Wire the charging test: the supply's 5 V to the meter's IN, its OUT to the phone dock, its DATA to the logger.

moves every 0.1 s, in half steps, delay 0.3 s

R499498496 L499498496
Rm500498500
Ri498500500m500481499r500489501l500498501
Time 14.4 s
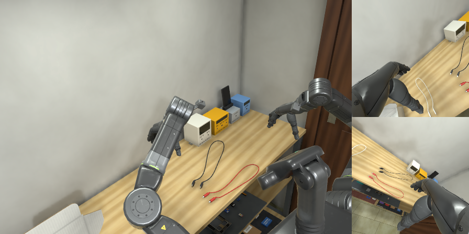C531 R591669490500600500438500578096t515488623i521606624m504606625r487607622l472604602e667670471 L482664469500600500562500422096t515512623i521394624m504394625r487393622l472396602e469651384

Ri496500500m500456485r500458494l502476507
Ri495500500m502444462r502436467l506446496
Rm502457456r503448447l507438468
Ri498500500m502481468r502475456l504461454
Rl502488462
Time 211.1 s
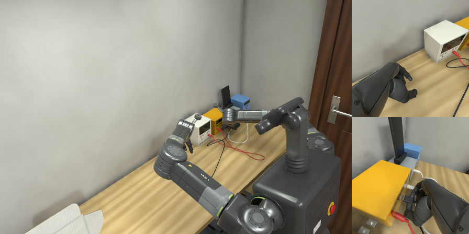C531 R555748616471589535571495570004t518532607i518558608m507545562r490543556l478542551e625699557 L499731548534594509567483427014t515474625i515432626m506457574r490460566l479461560e484667449

R498496500487496506500
R498496498483502519500
R498496498489502516500
R498496498495502507500
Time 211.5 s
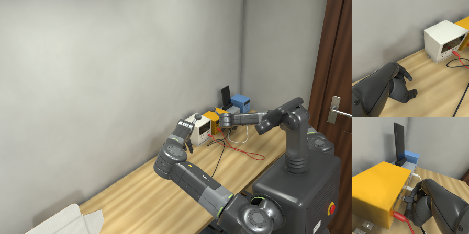C531 R555748616479590539571486569004t518533607i518558608m507545562r490543556l478542551e622700557 L499731548534594509567483427014t515474625i515432626m506457574r490460566l479461560e484666449

hold
hold
Rt503516491i504483489
Rt503517491
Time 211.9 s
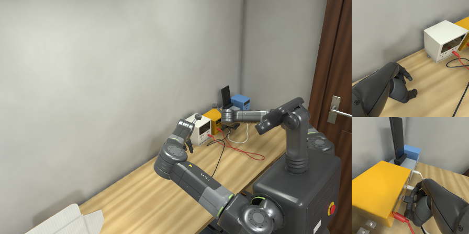C531 R554748616471590533572498569004t518533607i518558608m507545562r490543556l478542551e624700557 L499731548534594509567483427014t515474625i515432626m506457574r490460566l479461560e484666449

R496498499502498502500
R494498499503498504500
R491496497492500503500
R487492498482504503500
R486492500486504500500
R488494500
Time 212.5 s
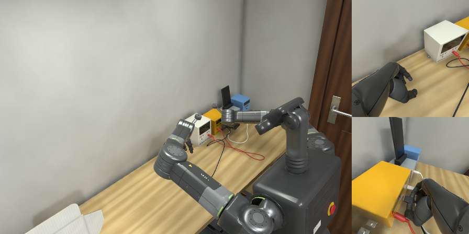C531 R554748616470589533572498569004t517533607i518558608m507545562r490543556l478542551e624700557 L499731548534594509567483427014t515474625i515432626m506457574r490460566l479461560e484666449

R490498500508496501500
R490500502518494501500
R490500502520494501500
R490500502516494499500
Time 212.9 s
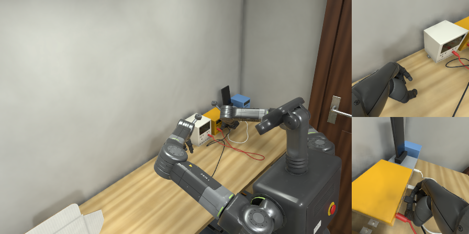C531 R553747616471592527574504567004t517533606i518559608m507545562r490543556l478542551e622699557 L499731548534594509567483427014t515474625i515432626m506457574r490460566l479461560e484667449

R489498504502498500500
R487496504488502500500e480488501
R485494505484504501500
R485492505488504500500
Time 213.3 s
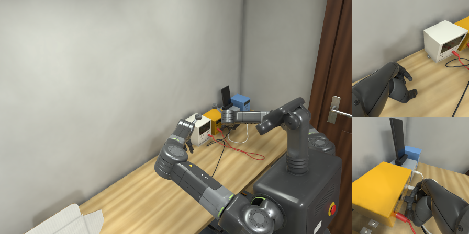C531 R553748616469588536571496570004t517533606i518559608m507545562r490543556l478542551e624700556 L499731548534594509567483427014t515474625i515432626m506457574r490460566l479461560e484667449

R485494505498500500500
R485496505506496501500
R488498502508496501500
hold
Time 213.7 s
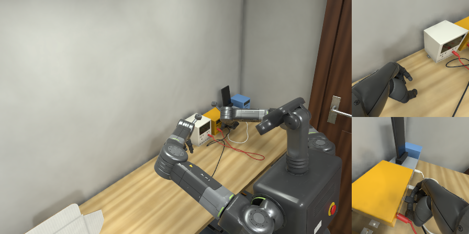C531 R553747617470591528573503568004t516533606i518559608m507545562r490543556l478542551e621699557 L499731548534594509567483427014t515474625i515432626m506457574r490460566l479461560e484667449

hold
hold
R496496499 L493486483502500500500
R502496498 L488470466504500501500
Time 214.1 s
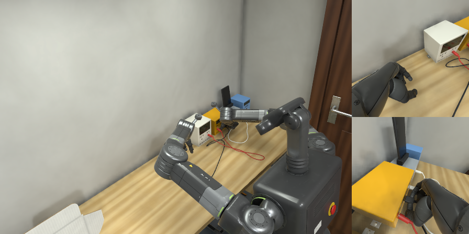C531 R552748617469590531572501569004t516533606i518559608m507545562r490543556l478542551e622699557 L499731548534594509567483427014t515474625i515432626m506457574r490460566l479461560e484667449

R504496497 L478450443507498503500
L475442425507498505500e470448422
R502498498 L469440414509500507500
Rt503513493i503486492 L466442408509500507500
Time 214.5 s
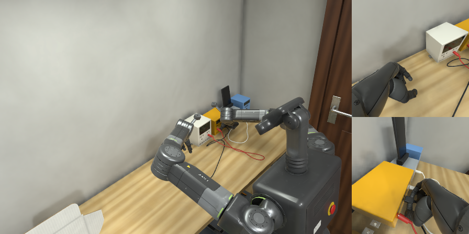C531 R552748617469590531572501569004t517533607i518559608m507545562r490543556l478542551e623699557 L497726542533594512567485427014t515474625i515432626m506457574r490460566l479461560e481662441

R500496498t501505498i501495498 L461448405509498505500
R498496500t499500500i500501500 L461450405509500505500e475480391
Rt500499500 L459454404509500507500e481486388
Rt500498500i500501500 L457458402509500507500e484498385
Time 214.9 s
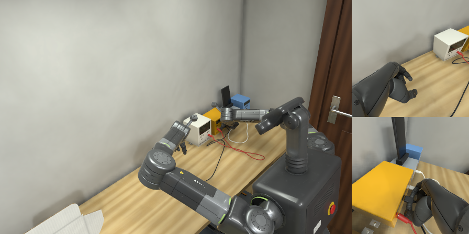C531 R553748617469590531572501570004t518533607i518559608m507545562r490543556l478542551e623699557 L489714524529594519568494427014t515474625i515432626m506457574r490460566l479461560e474654421

R500492500t501497500i500502499 L455464402509500505500e486514385
R500486498t500495500i499504499 L455466402507500503500e492520386
R501470496t500495500 L455468402507498503500e499528387
R505456493t500496499i500502500 L455468402507498503500e506534391
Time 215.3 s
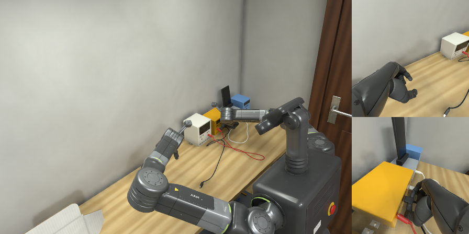C531 R553747617469590531572501570007t517531607i518561608m507545562r490543556l478542551e623699557 L480706505524593526569502427014t515474625i515432626m506457574r490460566l479461560e470653396

R512448488t500500499i500502500m500499503r500499502l500499501 L458472410505500503500e510536403
R519448480t500502499i500501500m500499507r500499504l501498505 L462476419
R517458481t500503500m500499509l500499503 L469482436502500502500
R514474487r500499506l501498505 L478488453
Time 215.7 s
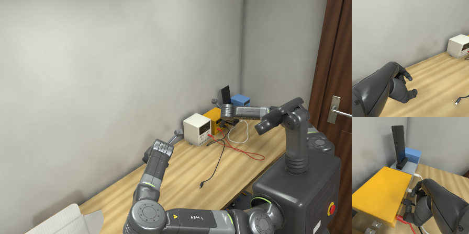C531 R553741617469590531572500569014t517526607i518564608m507545563r490543556l478542551e624697557 L471700488522593531570507428014t515474625i515432626m506457574r490460566l479461560e470658378

R507488495m500500505r500499505l501499504 L488492476
Rr500499505
R502498500r500500502
Rr500500502l500500502
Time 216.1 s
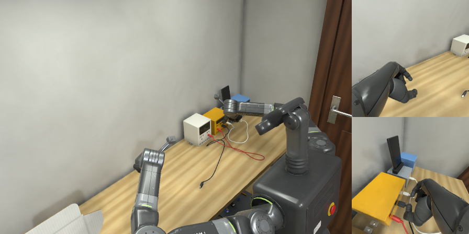C531 R556733613469590531572501569011t517529606i518565608m507544572r490541563l479539557e628694557 L465697475521592532569509428014t515474625i515432626m506457574r490460566l479461560e473666363

hold
hold
hold
L504498497
R502498500
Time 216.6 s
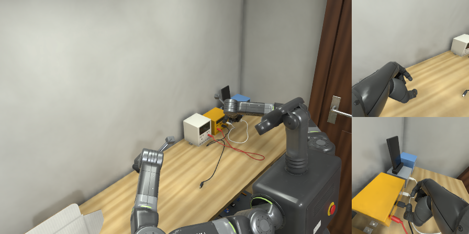C531 R556733613469590531572501569010t517529606i518565608m507544574r490541566l479539560e628694557 L465697475521592532569509428014t515474625i515432626m506457574r490460566l479461560e473666363

hold
hold
R476508488503500491500t500501500i500499500
R450522478507500484500t500504499i500497499m500500499r500500498l500500499
R439542476512498476500t500501500i500499500m499500501r500499500l501500500
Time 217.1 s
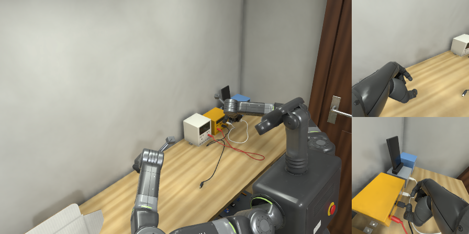C531 R556733614469590531572501569010t517529606i518565608m507544574r490541566l479539560e628694557 L465697475521592532569509428014t515474625i515432626m506457574r490460566l479461560e473666363

R452552482513498471500t500503499i500497499m500500499r500500499l500500499
R476550488511500480500t500499500i500499500m500500501r500500501l501500500e448518493
R495540495t501502499i501497499m500500499r500500499l500500499e479512496 L504496499
R502524500t500499501i500501501m500500501r500500501l500500501
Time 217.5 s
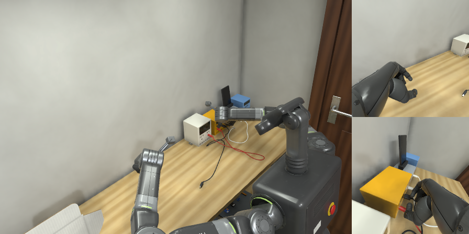C531 R547740610481591536571487570007t517531606i518563607m506543574r490540566l479539559e617696557 L465697475521592532569508428014t515474625i515432626m506457574r490460566l479461560e473666363

R502512500
R502506500
hold
hold
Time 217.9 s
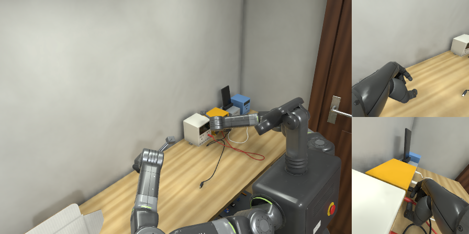C531 R545747610486591539570480569006t518532606i518562607m506543573r490540566l479539559e610699556 L465697475521592532569509428014t515474625i515432626m506457574r490460566l479461560e473666363

Rt500503500i500498500
Rt500505500i500496500
Ri500495500
Rt500501500i500496500
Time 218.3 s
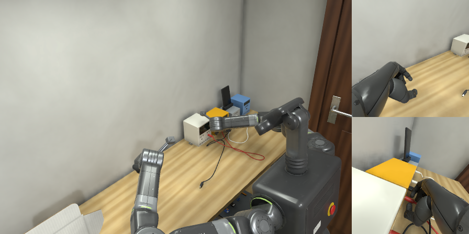C531 R545748609487591540570480569007t517531607i518563608m507543574r490540566l479539560e610699555 L465697475521592532569509428014t515474625i515432626m506457574r490460566l479461560e473666363

Rt500497500i500500501
Rt500500499i500498499r500500499l500500499
Rt501504497i501496497m500500497r500500497l501500497
Rt501506496i501494496
Rt501505497m500500497r500500497
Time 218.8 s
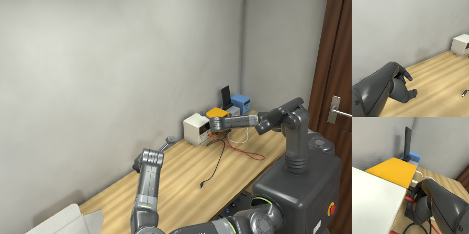C531 R546748610487591539570481569003t517533607i518559608m507543574r490540566l479539560e610699555 L465697475521592532569509428014t515474625i515432626m506457574r490460566l479461560e473666363

R502496498t500506498i501494498m500500497r500500497l501500497
Rm500500497
Rm500500497r500500497
Ri501494497m500500497r500500497l500500498
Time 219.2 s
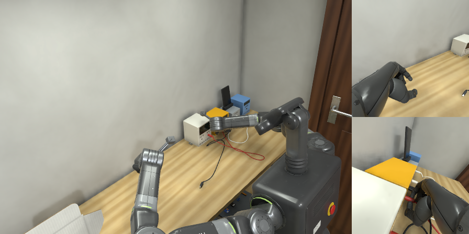C531 R546748610487591539570481569001t518535605i519557607m507543571r490540563l479539557e610699555 L465697475521592532569509428014t515474625i515432626m506457574r490460566l479461560e473666363

Rt501508496i502492496m500500497l500500498
Rt502513493i503488493m500500497r500501498
Rt502515492i503486492r500501498l500501498
R498496500498502498500t502515492i503485491m500501498
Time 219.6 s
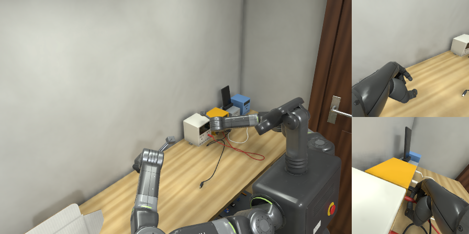C531 R546748610486591539570481569000t518535606i518557607m507544567r490540560l479539554e611699555 L465697475521592532569509428014t515474625i515432626m506457574r490460566l479461560e473666363

R494494503495504497500r499501498
R490492504495504495500m500501498l500501499
R490494502495504495500r499501499
R490496502498500498500
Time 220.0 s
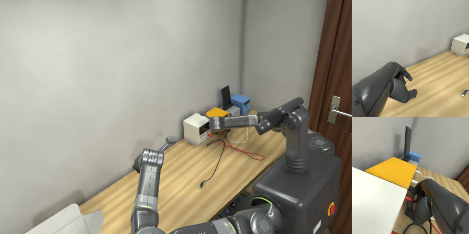C531 R545748610488592538570481568000t518536605i519556607m507544564r490541557l479540552e610699555 L465697475521592532569509428014t515474625i515432626m506457574r490460566l479461560e473666363

R490496504503498504500
R493498505507494507500r500502499l500501500
R495498505510490508500
R495500505510488508500
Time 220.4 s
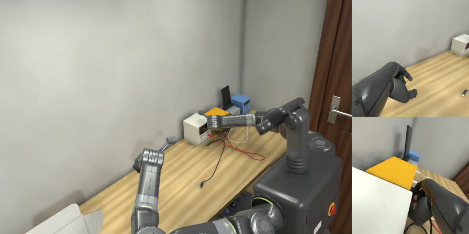C531 R545748610491593536571481567000t517536605i519557607m507545563r490542556l478541551e607699555 L465697475521592532569509428014t515474625i515432626m506457574r490460566l479461560e473666364

R492500503507492507500
R492496503500498502500
R490494504493504495500
R488494502491506493500
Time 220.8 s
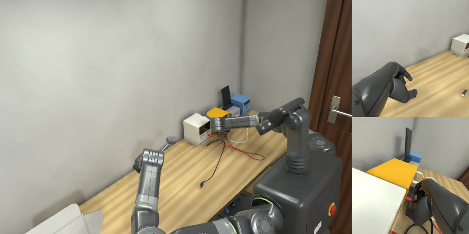C531 R545748610483590541569480570000t517536605i519557607m507545563r490543556l478542551e611700555 L466697475521592532569509428014t515474625i515432626m506457574r490460566l479461560e473666363

R488492502493506495500
R489494504500500498500
R490496504505496503500
R490496504
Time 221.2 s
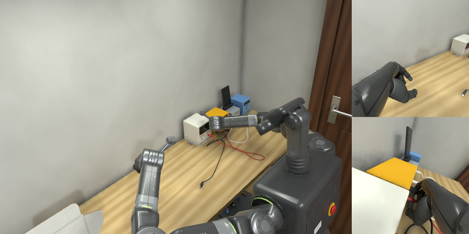C531 R545748610488592538571481568000t516536605i519557607m507545563r490543556l478542551e609700555 L465697475521592532569509428014t515474625i515432626m506457574r490460566l479461560e473666363

hold
hold
R496496503
R502498500
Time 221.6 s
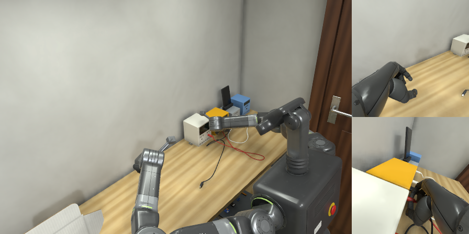C531 R545748610487591539570481568000t516537605i519557607m507545563r490543556l478542551e609700555 L466697475521592532569509428014t515474625i515432626m506457574r490460566l479461560e473666363

R504498499
hold
hold
Rt503511495i502489494
Rt501504498i501496498
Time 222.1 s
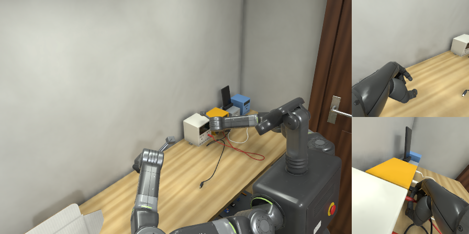C531 R545748610486591539570481569000t517536605i519557607m507545563r490543556l478542551e610700555 L465697475521592532569509428014t515474625i515432626m506457574r490460566l479461560e473666363

R498496500t500499500i499500500
Rt499499500i498501500
Rt499498500i499501500
R500492502t500497500i500502499
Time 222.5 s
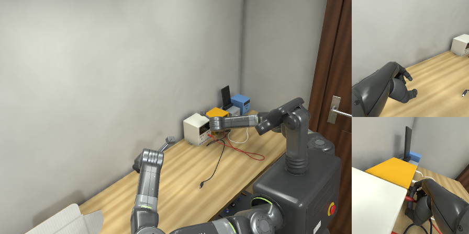C531 R546748610487591539570481569000t518536605i522557607m507545563r490543556l478542551e610700555 L465697475521592532569509428014t515474625i515432626m506457574r490460566l479461560e473666363

R500484500t500497501i499502499
R504468497t500498500i499502499
R507456495i499502500m500499503r500498502l500499502e509476505
R514448487i500502501m500499506r500499504l500499503e517472505
